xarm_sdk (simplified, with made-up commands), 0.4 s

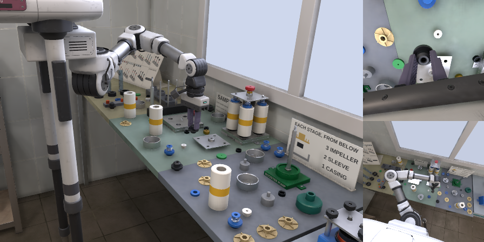R 595 -117 115, 1 -1 -100, -16 99 -1, 25. Base. Camera -38 -1109 588, 47 80 -36, 87 -49 4
arm.set_servo_cartesian([595.0, -116.6, 114.7, -179.6, 0.3, -170.6])
arm.set_gripper_position(194)
base.move(0.0, 0.0, 0.0)

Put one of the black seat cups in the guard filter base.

arm.set_servo_cartesian([630.1, -41.2, 134.3, -179.5, 0.0, -154.1])
arm.set_gripper_position(170)
base.move(-0.1, 0.2, 0.0)
